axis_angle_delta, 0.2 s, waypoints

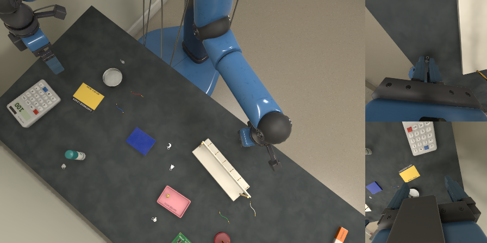R 486 13 153, 13 7 -99, 0 -100 -7, 94. L 165 557 30, 0 0 -100, 88 -48 0, 13. Base. Camera 392 502 832, -12 -15 -98, -78 63 0

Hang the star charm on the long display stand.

right position: 0.0 0.0 0.0
left position: 0.0 0.0 0.3; rotation: 0.07 -0.68 -0.73 2.1; gripper: 0.9
base: 0.0 0.0 0.0
